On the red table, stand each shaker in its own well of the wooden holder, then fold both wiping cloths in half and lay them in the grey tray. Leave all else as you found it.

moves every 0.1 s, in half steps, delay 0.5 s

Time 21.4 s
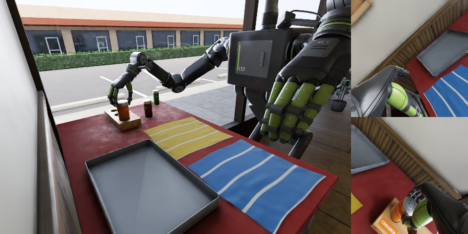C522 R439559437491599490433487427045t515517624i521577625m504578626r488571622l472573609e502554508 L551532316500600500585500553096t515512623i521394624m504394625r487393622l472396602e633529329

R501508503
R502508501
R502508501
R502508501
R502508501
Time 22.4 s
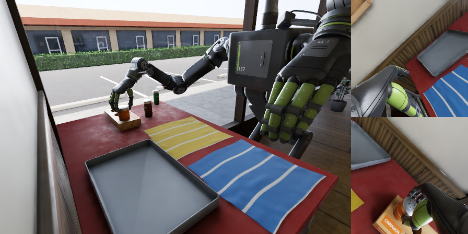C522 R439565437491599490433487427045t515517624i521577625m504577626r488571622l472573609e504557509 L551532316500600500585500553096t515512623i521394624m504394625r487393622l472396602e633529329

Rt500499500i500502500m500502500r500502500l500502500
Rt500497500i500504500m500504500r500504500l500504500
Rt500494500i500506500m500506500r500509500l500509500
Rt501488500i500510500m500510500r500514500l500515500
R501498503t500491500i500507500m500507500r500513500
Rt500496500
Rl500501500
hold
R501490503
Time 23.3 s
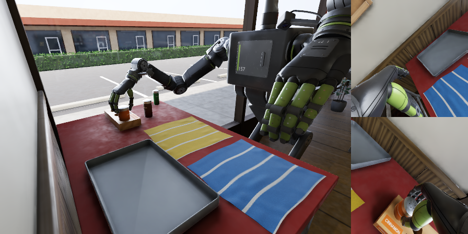C522 R439566437491599491433487427056t515512624i521583625m504583626r488578622l472581610e504557509 L551532316500600500585500553096t515512623i521394624m504394625r487393622l472396602e633529329

R501470503
R503446504
R511426514
R524424529501498498500
R542448550504494495500
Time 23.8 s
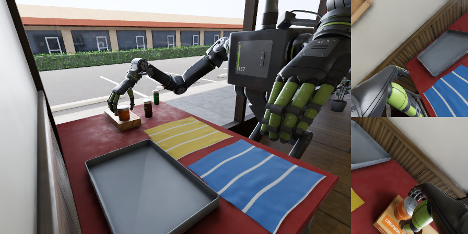C522 R439566437491599490433487427068t515505624i521588625m504589626r488588622l472590609e504556509 L551532316500600500585500553096t515512623i521394624m504394625r487393622l472396602e633529329

R558474568508492493500
R565490576509490491500
R563498575509490491500
R558506568509492491500
R549514555508492493500
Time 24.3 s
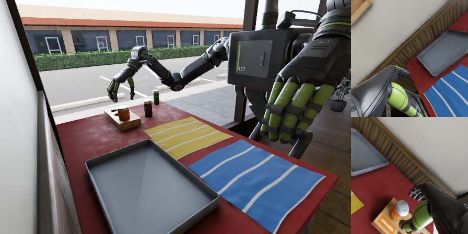C522 R443550441492599491434488426068t515505624i521588625m504589626r488588622l472590609e500551512 L551532316500600500585500553096t515512623i521394624m504394625r487393622l472396602e633529329

R533526538
R518530522
R509518509501500498500
hold
hold
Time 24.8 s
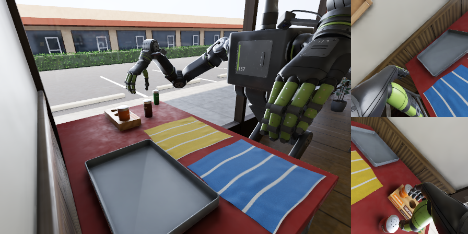C522 R459549461499600499439498420068t515505624i521588625m504589626r488588622l472590609e506551528 L551532316500600500585500553096t515512623i521394624m504394625r487393622l472396602e633529329

R504516502t500503500i500498500m500498500r500498500l501499500
R506536505t500505500i500495500m500495500r500495500l501495500
R506546505t500505500l500495500
R505546504t500502500i500499500m500499499r500497500
R501540503t501509500i500496500m500498499
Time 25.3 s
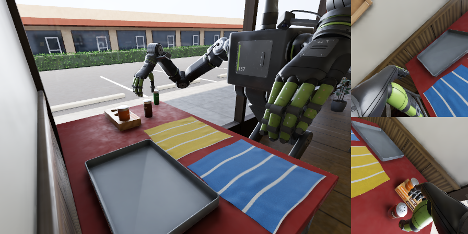C522 R463554464500600500441500420068t515505624i521588625m504589626r488588622l472590609e510553532 L551532316500600500585500553096t515512623i521394624m504394625r487393622l472396602e633529329

R501528503t500504500i500498500r500499500
R501514503t501510499i500494500m500496500
Rt500497500i500501500m500499500
R502498501t500495500
hold
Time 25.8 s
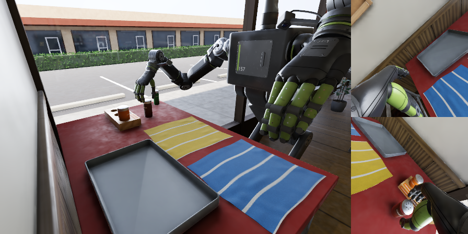C522 R464565465500600500441500420059t515510624i521584625m504584625r488584622l472585609e516558534 L551532316500600500585500553096t515512623i521394624m504394625r487393622l472396602e633529329

Rt500504500i500495500m500496500r500495500l500494500
Rt500505500i500495500
Rt500505500i500495500m500496500r500495500l500494500
Rt500504500i500495500m500496500r500495500l500494500
Ri500495500m500496500r500495500l500494500
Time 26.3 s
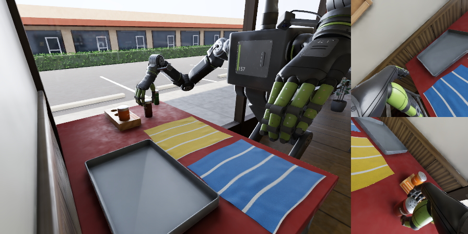C522 R463568465500600500441500420054t515513624i521582625m504582625r488583622l472585609e517559535 L551532316500600500585500553096t515512623i521394624m504394625r487393622l472396602e633529329

Rt500504500i500495500m500496500r500495500l500494500
Rt500504500i500499500m500496500r500495500l500494500
Rt500501500i500499500m500501500r500496500l500498500
Rt500508499i500495499m500499500
Rt501515497i500491498m500497499
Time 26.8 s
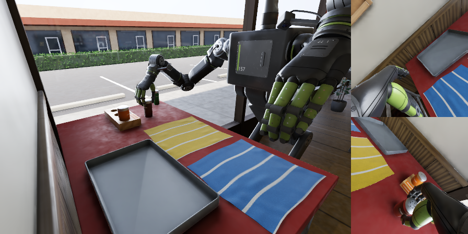C522 R463568465500600500441500420042t515518624i521575625m504576625r488576622l472575609e517559535 L551532316500600500585500553096t515512623i521394624m504394625r487393622l472396602e633529329

Rt501519496i500489498m500494499
hold
R502494501t501519495i499487497m500492498r500498500l500499500
R502474501l500498500
R498448499i499486497r500498500
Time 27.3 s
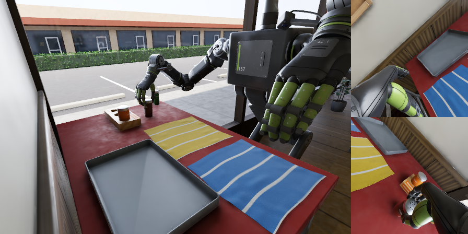C522 R463568465500600500441500420039t515520624i521573625m504575625r488569622l472570609e517559535 L551532316500600500585500553096t515512623i521394624m504394625r487393622l472396602e633529329

R484430497501504498500m501492498
R465428490501508498500
R439452479500514500500
R417480470500520500500
R405494467499524502500
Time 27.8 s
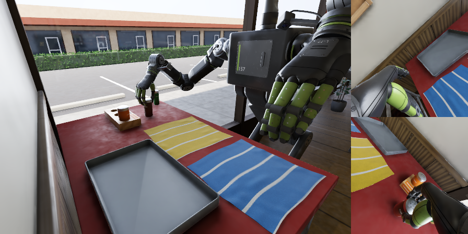C522 R463564465500600500441500420037t515522624i521573625m503575625r488568622l472569609e514557534 L551532316500600500585500553096t515512623i521394624m504394625r487393622l472396602e633529329

R407498468501524503500
R420500472501522503500
R435502479499520502500
R452510485499512502500
R469514490
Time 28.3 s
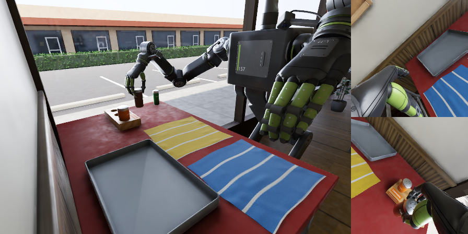C522 R447552460501600500431501428037t515522624i521572625m504574625r488567622l472569609e501548521 L551532316500600500585500553096t515512623i521394624m504394625r487393622l472396602e633529329

R485510495
hold
R501498503499502502500
hold
Rt503519496i500487498
